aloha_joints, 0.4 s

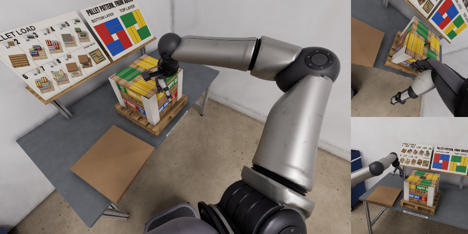R joints 132 47 55 102 -76 -69 43, 499 -146 407, -31 -2 -95, 95 8 -31, 81, tips 13 -10 103, 18 89 104, 4 90 105, -11 90 102. Torso joints 784. Base. Head -23 53. Camera 119 -31 789, 56 -23 -80, -39 -92 0
[2.311, 0.818, 0.959, 1.773, -1.329, -1.202, 0.745, 1.00, 0.013, -0.010, 0.103, 0.018, 0.089, 0.104, 0.004, 0.090, 0.105, -0.011, 0.090, 0.102, 0.784, 0.000, 0.000, 0.000, -0.401, 0.921]

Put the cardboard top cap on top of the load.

[2.217, 0.808, 0.947, 1.815, -1.346, -0.981, 0.612, 1.00, 0.013, -0.010, 0.103, 0.018, 0.089, 0.104, 0.004, 0.089, 0.105, -0.011, 0.090, 0.102, 0.784, 0.000, 0.000, -0.001, -0.400, 0.921]
